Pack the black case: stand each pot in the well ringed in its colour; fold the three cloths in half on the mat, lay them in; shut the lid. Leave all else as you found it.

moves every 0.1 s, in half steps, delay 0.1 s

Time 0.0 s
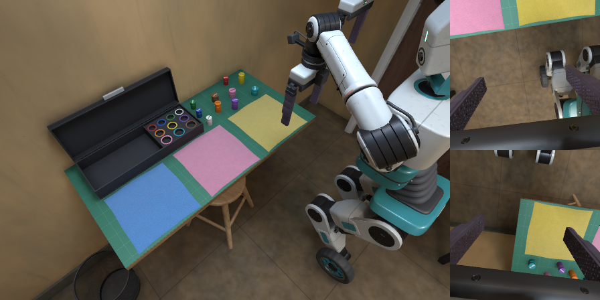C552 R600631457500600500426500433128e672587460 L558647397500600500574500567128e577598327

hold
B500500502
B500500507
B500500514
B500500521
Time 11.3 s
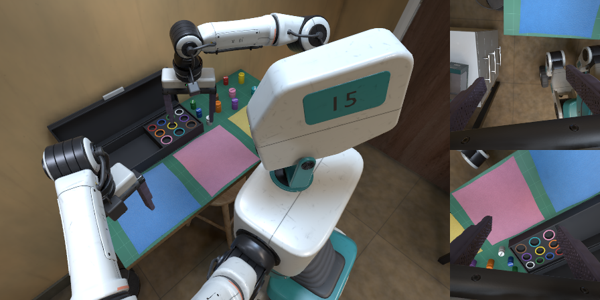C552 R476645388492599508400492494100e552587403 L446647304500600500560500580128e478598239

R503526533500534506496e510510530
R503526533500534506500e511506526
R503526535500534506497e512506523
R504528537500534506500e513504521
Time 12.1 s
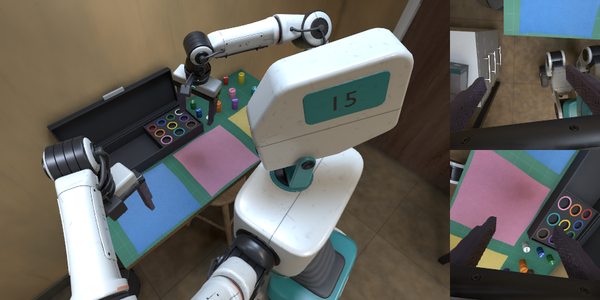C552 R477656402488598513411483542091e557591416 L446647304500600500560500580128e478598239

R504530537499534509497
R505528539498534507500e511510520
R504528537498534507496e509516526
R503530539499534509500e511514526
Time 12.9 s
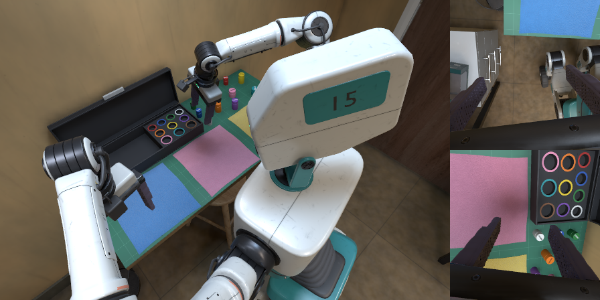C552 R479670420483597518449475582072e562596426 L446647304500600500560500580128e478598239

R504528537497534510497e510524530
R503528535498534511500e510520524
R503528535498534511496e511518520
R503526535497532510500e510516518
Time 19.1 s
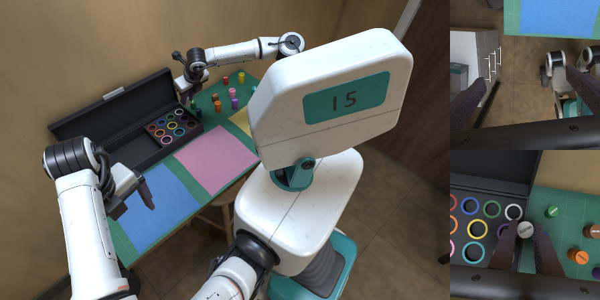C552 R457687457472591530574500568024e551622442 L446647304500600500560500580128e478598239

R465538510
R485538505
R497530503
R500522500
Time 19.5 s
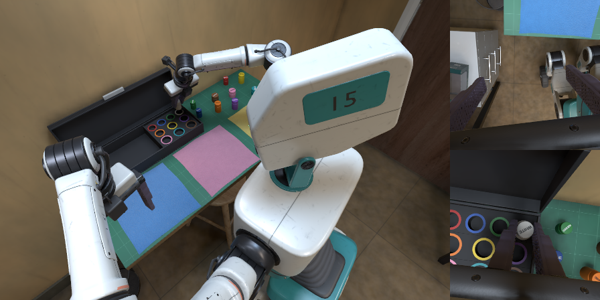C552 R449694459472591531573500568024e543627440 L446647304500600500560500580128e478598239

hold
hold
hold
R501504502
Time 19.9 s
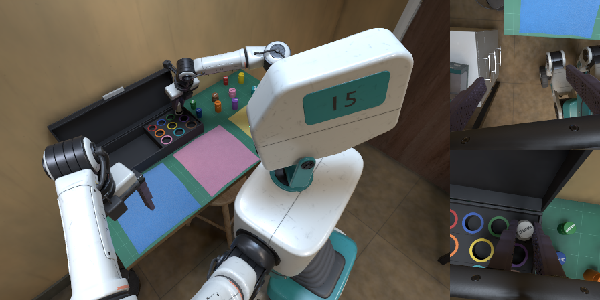C552 R449697459471591531573500568024e543628440 L446647304500600500560500580128e478598239

R501510502
R501514502
R500514500
R500516500e497500499
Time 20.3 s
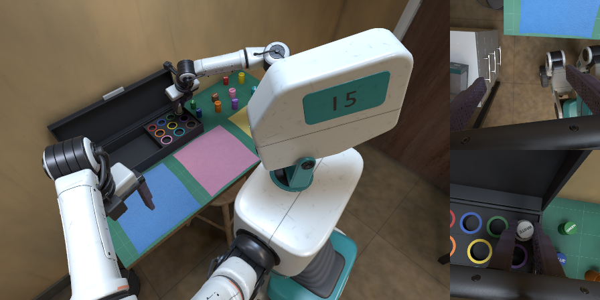C552 R449699459471591531573500568024e543628441 L446647304500600500560500580128e478598239

R500516500
R500514500
R500518500
hold
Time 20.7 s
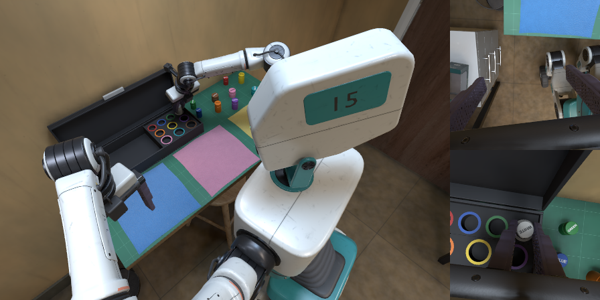C552 R449700459471590532574500568024e542628440 L446647304500600500560500580128e478598239

hold
R500508500
R500500500497500499510
R500498500498500501507
hold
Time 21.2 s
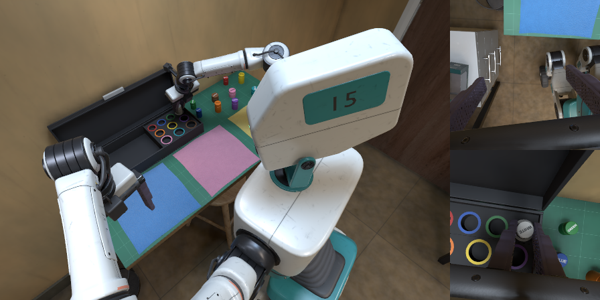C552 R449700459472591531574499568024e542628440 L446647304500600500560500580128e478598239

hold
hold
hold
hold
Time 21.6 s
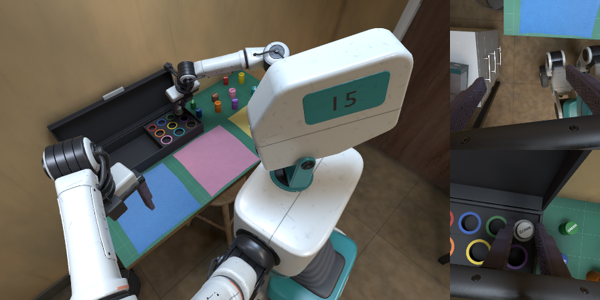C552 R449700459471591531574500568033e543628441 L446647304500600500560500580128e478598239

hold
hold
R500486500
R502470499
R511456502
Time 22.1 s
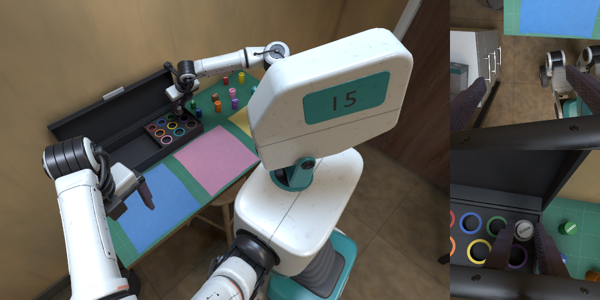C552 R449698459471591531573500568031e543628440 L446647304500600500560500580128e478598239

R525454506500500500507
R554468511
R577488514
R582514516
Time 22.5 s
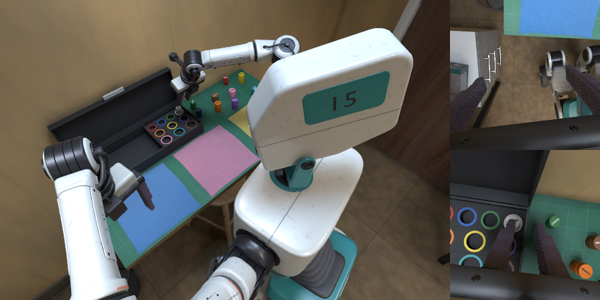C552 R457690461471590531573500568031e550624442 L446647304500600500560500580128e478598239

R570538514
R541558509e533514516
R516570503
R502566499499500498500
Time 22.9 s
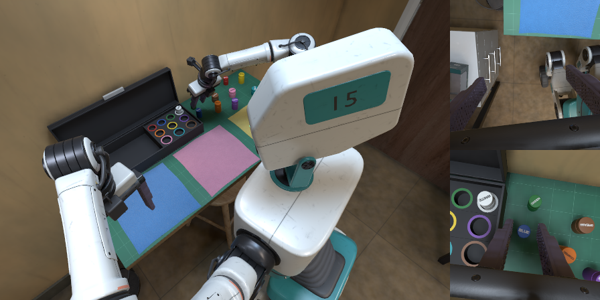C552 R469699463471590531573500568038e563625448 L446647304500600500560500580128e478598239

R500552500
R500534500
R500522500
R500510500
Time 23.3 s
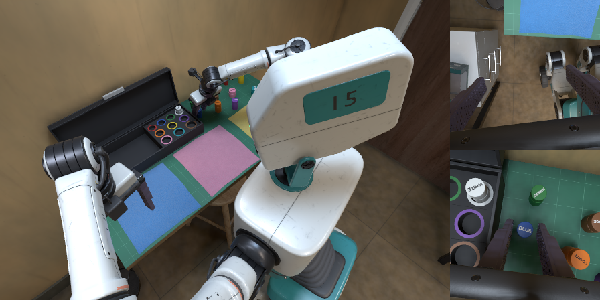C552 R470709463471591531574500568038e562629449 L446647304500600500560500580128e478598239

hold
hold
R500500500500500500480
hold
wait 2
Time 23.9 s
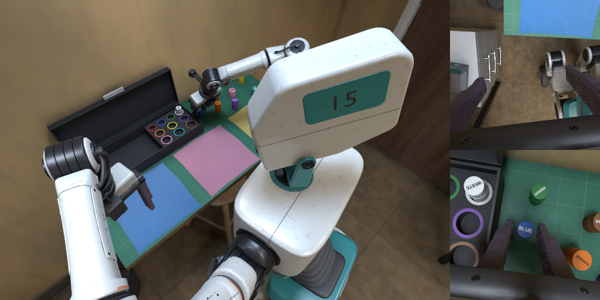C552 R470710463471591531573500568037e561630449 L446647304500600500560500580128e478598239

hold
hold
R500500500500500500493
R500500500500500500504
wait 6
R500488500
R500472500
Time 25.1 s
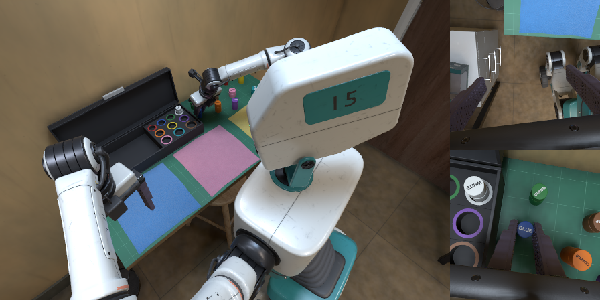C552 R470710463471591531573500568025e561630449 L446647304500600500560500580128e478598239

R500456500
R500444500
R497430499
R492424496e499468485
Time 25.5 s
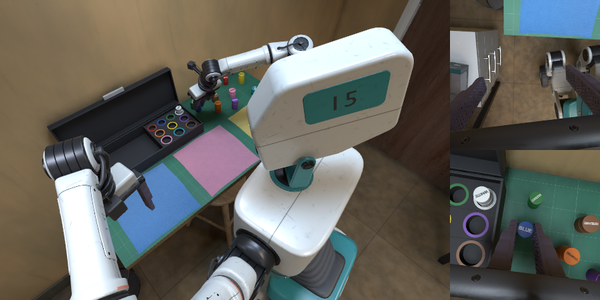C552 R470699463471591531573500568025e563627449 L446647304500600500560500580128e478598239

R473434484
R451452474
R434476468
R426494462
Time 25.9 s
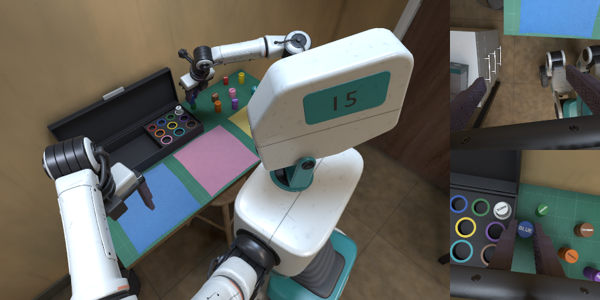C552 R462687459472591531573500568025e558621444 L446647304500600500560500580128e478598239

R423500461
R423500459
R423500459
R426502462
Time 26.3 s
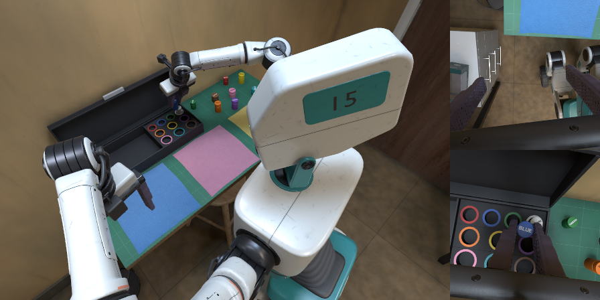C552 R445687451472591531574500568025e541622437 L446647304500600500560500580128e478598239

R434514468
R447528474
R469536483
R487538494
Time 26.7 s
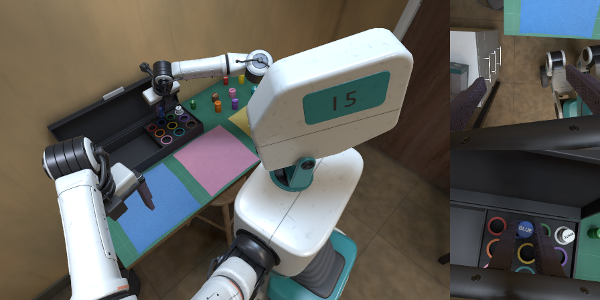C552 R432691444472591531574500568025e527627427 L446647304500600500560500580128e478598239

R497530499
R500522500
hold
hold
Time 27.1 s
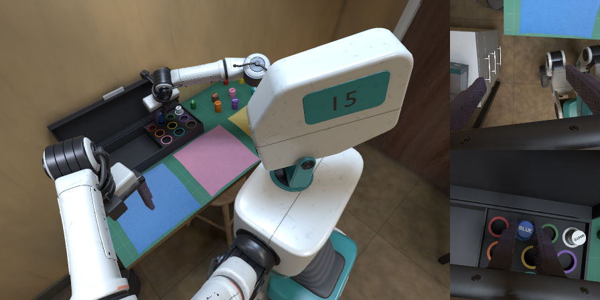C552 R432697443471591531574500568025e526630427 L446647304500600500560500580128e478598239

hold
R500504500
R500510500
R501514502
R501516502
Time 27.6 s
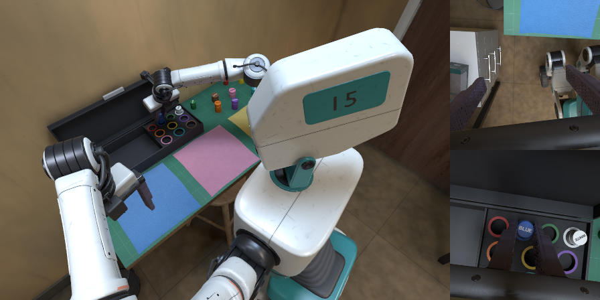C552 R432698443471591531573500568025e526630428 L446647304500600500560500580128e478598239

R500516500
R500514500
R500512500
R500510500
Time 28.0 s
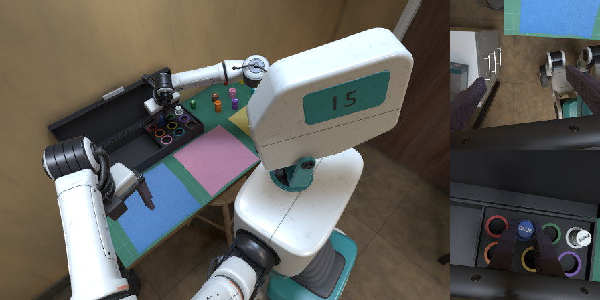C552 R432701444471591531573500568025e526632428 L446647304500600500560500580128e478598239

hold
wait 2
R500500500500500500510
R500500500500500500506
hold
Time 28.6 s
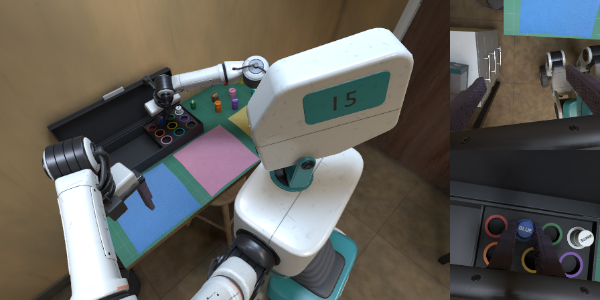C552 R432702444471591531573500568025e525632428 L446647304500600500560500580128e478598239

hold
hold
hold
hold
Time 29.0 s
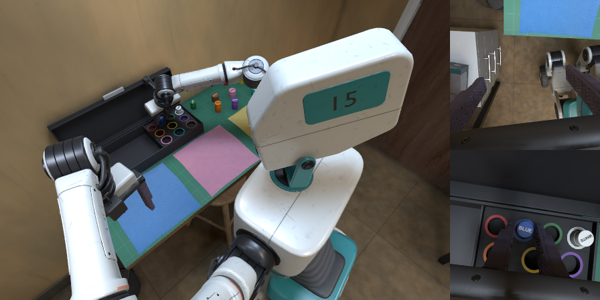C552 R432702444471591531573500568031e525632428 L446647304500600500560500580128e478598239

hold
R500486500e501488496
R500472500
R503456501
R509450508500500500508
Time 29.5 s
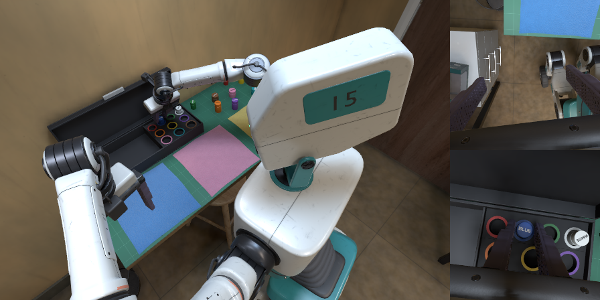C552 R432698444471591531573500568031e526630428 L446647304500600500560500580128e478598239

R525456530
R544470548
R554484560
R558496565
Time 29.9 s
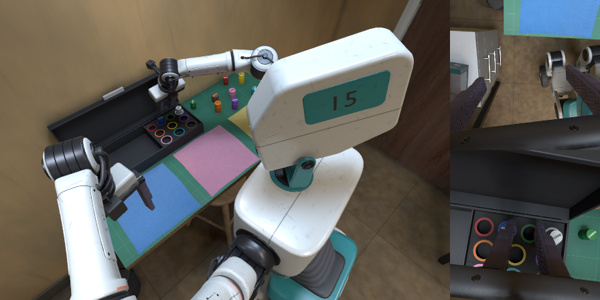C552 R439690451471590531573500568039e532626431 L446647304500600500560500580128e478598239

R561500566
R561500566
R560502564
R557506563e553502526
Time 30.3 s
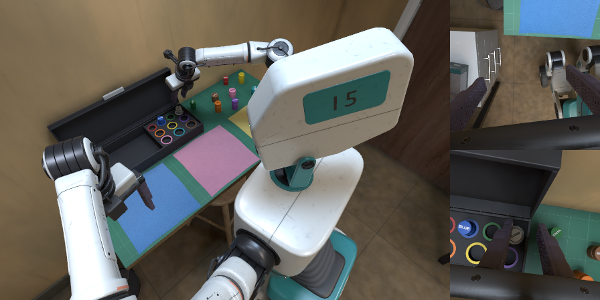C552 R451690465471590531573500568039e545626441 L446647304500600500560500580128e478598239

R551522557e546506522
R541542545
R525562525
R509568508
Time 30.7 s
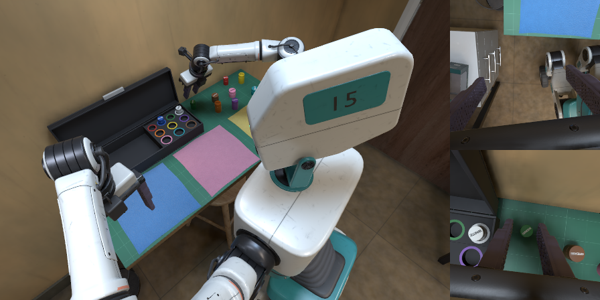C552 R462696476471590531573500568039e555628446 L446647304500600500560500580128e478598239

R500560500
R500546500
R500532500
R500520500
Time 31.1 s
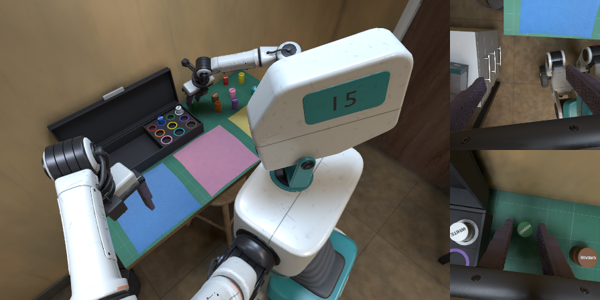C552 R462707477471591531573500568039e555633448 L446647304500600500560500580128e478598239

R500510500
hold
hold
R500500500500500500480
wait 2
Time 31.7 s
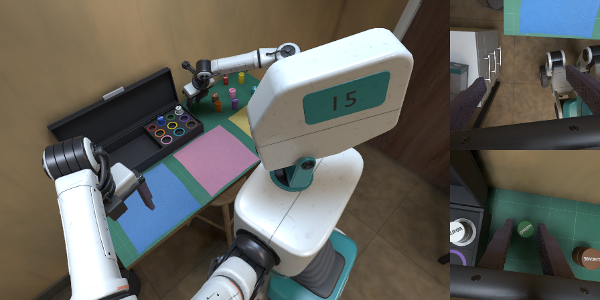C552 R462710477471591531573500568039e555634448 L446647304500600500560500580128e478598239

hold
hold
hold
hold
R500500500500500500493
R500500500500500500504
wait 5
R500486500
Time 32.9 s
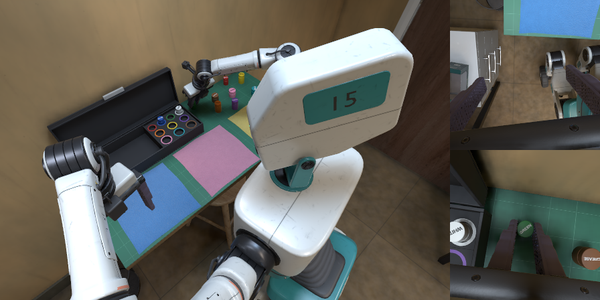C552 R462710477471591531573500568025e555634448 L446647304500600500560500580128e478598239

R500472500
R500456500
R499446498
R499430498
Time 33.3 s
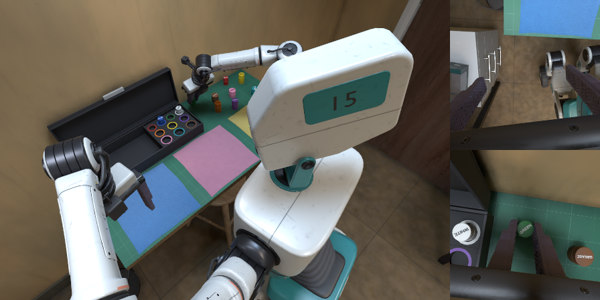C552 R462703477471591531573500568025e555632448 L446647304500600500560500580128e478598239

R496422495
R480434477
R462454458e463472472
R449476443
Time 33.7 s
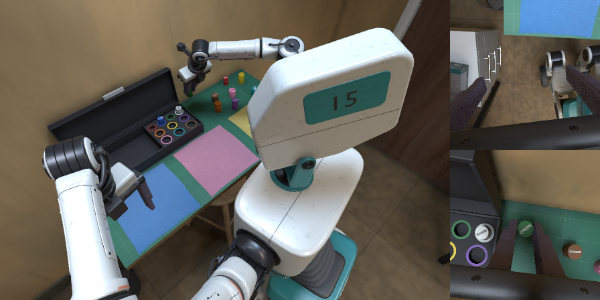C552 R459689473471591531573500568025e555627446 L446647304500600500560500580128e478598239

R444492437
R444500435
R444502435
R451514443
